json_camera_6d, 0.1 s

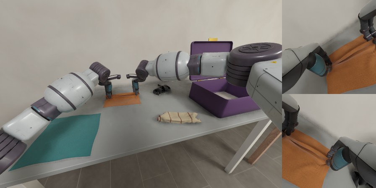R -38 -10 814, -1 87 50, -27 -48 83, 0, tips 23 52 151, 30 70 154, 6 66 152. L -236 14 761, -1 87 50, 27 48 -83, 0, tips 22 -52 151, 29 -72 154, 7 -68 152. Base. Head -16 28. Camera 1209, 0 -88 -47
{"right": {"position": [-0.038, -0.010, 0.814], "rotation": [-0.961, 0.126, -0.245, -0.275, -0.482, 0.832], "gripper": 0.000, "thumb": [0.023, 0.052, 0.151], "index": [0.030, 0.070, 0.154], "middle": [0.006, 0.066, 0.152]}, "left": {"position": [-0.236, 0.014, 0.761], "rotation": [0.961, -0.126, 0.245, 0.275, 0.483, -0.831], "gripper": 0.000, "thumb": [0.022, -0.052, 0.151], "index": [0.029, -0.072, 0.154], "middle": [0.007, -0.068, 0.152]}, "base": [0.000, 0.000, 0.000], "head": [-0.281, 0.485]}

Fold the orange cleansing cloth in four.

{"right": {"position": [-0.038, -0.029, 0.803], "rotation": [-0.961, 0.125, -0.245, -0.275, -0.479, 0.833], "gripper": 0.000, "thumb": [0.024, 0.070, 0.144], "index": [0.029, 0.054, 0.148], "middle": [0.006, 0.064, 0.151]}, "left": {"position": [-0.237, -0.004, 0.751], "rotation": [0.961, -0.126, 0.245, 0.275, 0.482, -0.832], "gripper": 0.000, "thumb": [0.024, -0.071, 0.143], "index": [0.029, -0.057, 0.148], "middle": [0.006, -0.065, 0.151]}, "base": [0.000, 0.000, 0.000], "head": [-0.281, 0.485]}
